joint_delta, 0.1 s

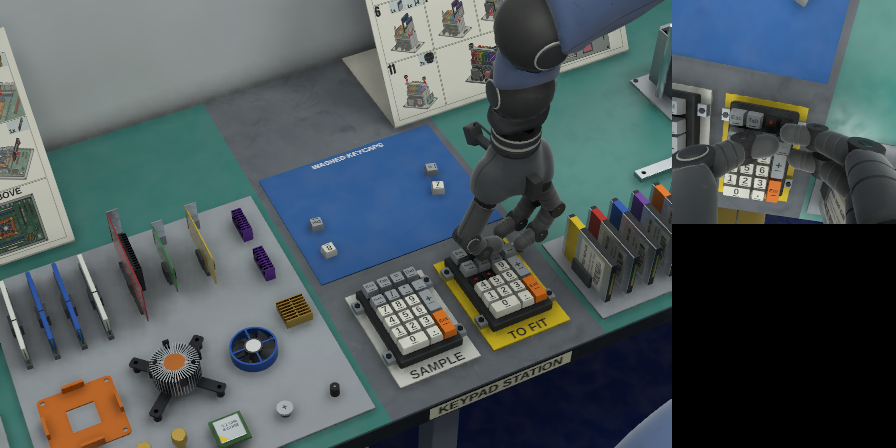R joints 117 19 -128 116 -54 11 -102, 663 -43 889, 0 0 -100, 24 -97 0, 4, tips 0 -17 159, 15 5 158, -15 15 161. Torso joints 655. Camera -237 438 1964, 67 -19 -72, -31 -95 -3

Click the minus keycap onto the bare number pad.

R496501499499502496499496t500503497i500500500m500494497
